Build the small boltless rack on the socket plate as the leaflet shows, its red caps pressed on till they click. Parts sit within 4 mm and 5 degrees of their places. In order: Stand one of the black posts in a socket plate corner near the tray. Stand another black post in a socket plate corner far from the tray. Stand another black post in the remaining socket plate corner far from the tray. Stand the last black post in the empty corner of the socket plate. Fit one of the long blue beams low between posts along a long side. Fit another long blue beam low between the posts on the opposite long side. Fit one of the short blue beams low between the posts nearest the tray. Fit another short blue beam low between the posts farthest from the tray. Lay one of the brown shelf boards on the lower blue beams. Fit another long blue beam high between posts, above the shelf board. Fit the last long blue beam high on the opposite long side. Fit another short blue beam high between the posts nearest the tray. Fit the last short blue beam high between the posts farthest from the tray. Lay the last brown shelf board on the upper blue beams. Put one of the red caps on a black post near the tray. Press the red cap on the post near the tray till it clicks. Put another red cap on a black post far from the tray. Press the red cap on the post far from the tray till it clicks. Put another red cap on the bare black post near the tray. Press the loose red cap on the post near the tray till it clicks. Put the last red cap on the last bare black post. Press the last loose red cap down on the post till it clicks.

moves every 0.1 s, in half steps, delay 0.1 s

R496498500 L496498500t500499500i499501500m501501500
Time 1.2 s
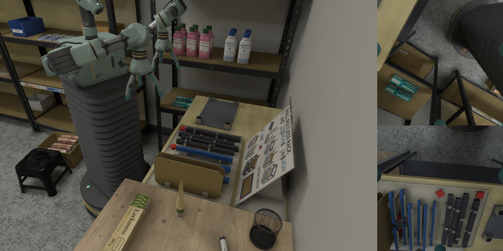C534 R452618488500600500567500574142t500418647i571541647m429541647e394572451 L468619572500600500433500426142t500582647i571459647m429459647e483554640

R481498491 Lt500491500i492505500m508505500
R457498477 Lt500488500i490506500m510506500
R423496460 Lt500489500i490506500m510505500
R392496445 L496496500t500492500i491505500m509505500
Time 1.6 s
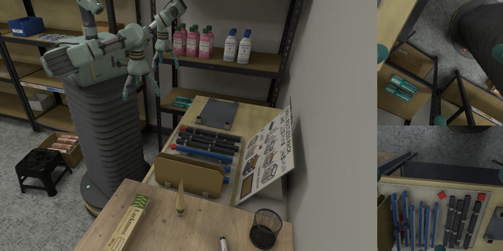C534 R446618484500600500567500574142t500418647i571541647m429541647e388572447 L469619572500600500433500426125t500571647i561465647m439465647e484554640

R372496432 Lt500494500i490505500m510505500
R363498427 Lt500495500i490505500m510506500
R363498427 Lt500495500i490505500m509506500
R363498427 Lt500493500i490506500m510506500
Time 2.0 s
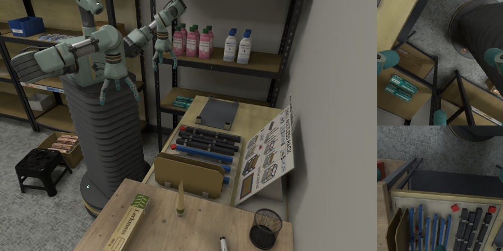C534 R423617472500600500567500574142t500418647i571541647m429541647e364574436 L468619571500600500433500426104t500564647i550471647m450471647e483554640

R363496427 Lt500492500i490506500m510506500
R363496427 Lt500492500i490506500m510506500
R364496429 Lt500492500i490506500m510506500
R363498427 Lt500492500i490506500m511506500
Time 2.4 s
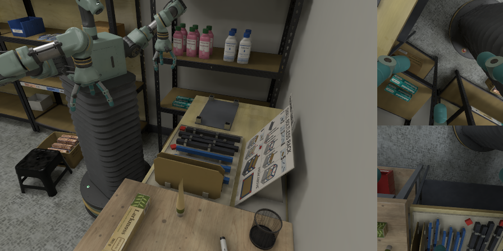C534 R399617458500600500567499574142t500418647i571541647m429541647e336577433 L468619571500600500433500426080t500554647i539477647m461478647e484554640

R363498427 Lt500491500i490506500m511506500
R363498427 Lt500489500i489506500m511506500
R366498430 Lt500488500i495503500m505503500
R369496431 Lt500488500i495503500m505503500
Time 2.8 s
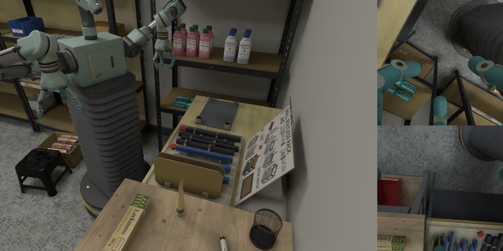C534 R375617445500600501567499574142t500418647i571541647m429541647e309583438 L468619571500600500433500426054t500542647i527484647m473484647e484554640

R386496439 Lt500487500
R408496451 Lt500494498i491506497m510505497
R443498470 Lt500479491i472516485m528516485
R472496486 Lt500494499i494504498m506503498
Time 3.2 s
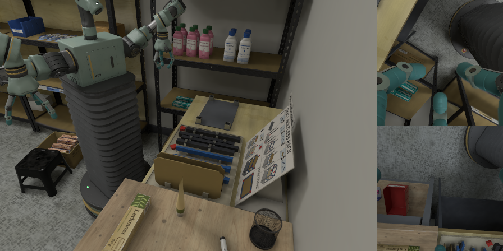C534 R357617435501600501567499574142t500418647i571541647m429541647e295590444 L468619571500600500433500426028t500528645i517490644m483490644e484554640

Lt500484495i485509492m515509492
Lt500508504i516491507m484491507
hold
Lt500510504
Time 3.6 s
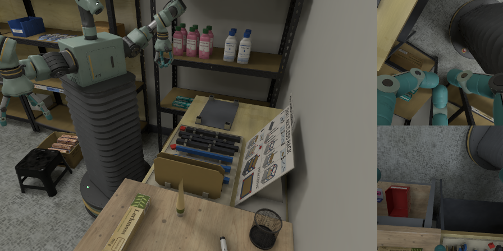C534 R356617435500600500567500574142t500418647i571541647m429541647e294590445 L468619571500600500433500426026t500524645i517490644m483490644e484554640

hold
hold
R497494503 L497496503
hold
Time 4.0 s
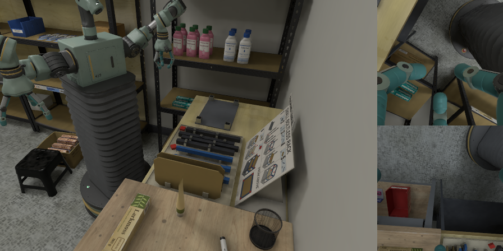C534 R356617435500600500567500574142t500418647i571541647m429541647e295590445 L468619571500600500433500426039t500528647i524486646m476486646e484554640

hold
hold
R499496503
R499488503e502488499 L499490503e502492499
R499474503e502474499 L500476504e502478499
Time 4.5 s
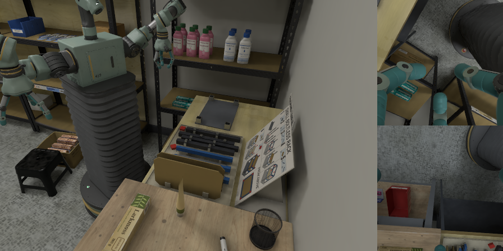C534 R356617435500600500567500574142t500418647i571541647m429541647e295589445 L468618571500600500433500426039t500528647i524486646m476486646e483554640

R499456503e502456499 L499456503e502458499
R499442503e502444499 L499442503e499446498
R499432503e504440498 L499434503e497440499
R499434503e504442498 L499436503e497442499
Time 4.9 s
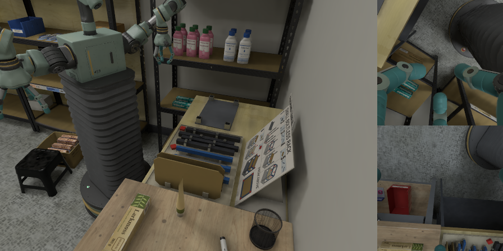C534 R356607435500600500567500574142t500418647i571541647m429541647e295581445 L468609571500600500433500426039t500528647i524486646m476486646e483545640

R499442503e502446499 L499444503e499446498
R497450503e500450500 L499450503e501450497
R499452503e500452500 L499452503e503452497
R499450503e500452500 L499450503e503452497
